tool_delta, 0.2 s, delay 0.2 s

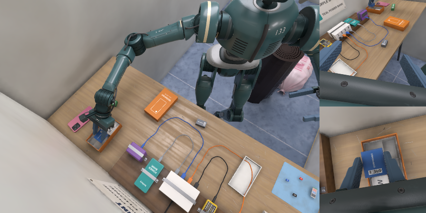R -314 802 253, -32 82 -47, -82 1 57, 41. L 471 604 287, -93 37 -4, 9 34 94, 110. Base. Camera 891, -4 90 44, 100 4 0

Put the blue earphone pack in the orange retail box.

R493503508500500500495 L500500500
